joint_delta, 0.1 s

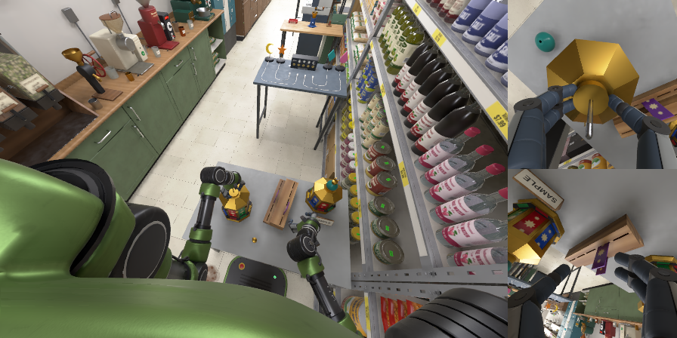R joints -37 -31 122 -57 -64 -76, 385 -125 211, 50 15 -85, -67 70 -27, 62, tips 0 -40 145, 12 39 147, -12 39 147. L joints 8 -12 119 29 -80 133, 429 218 219, -1 1 -100, 75 -66 -1, 40, tips 0 28 145, 12 -29 147, -12 -29 146. Torso joints 813. Base. Camera 100 19 1006, 52 15 -84, 27 -96 0

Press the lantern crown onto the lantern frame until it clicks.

R500500500500500500501t500501500i500500500m500500500 L499498481500516492485t500487497i500509498m500511497 B500500500
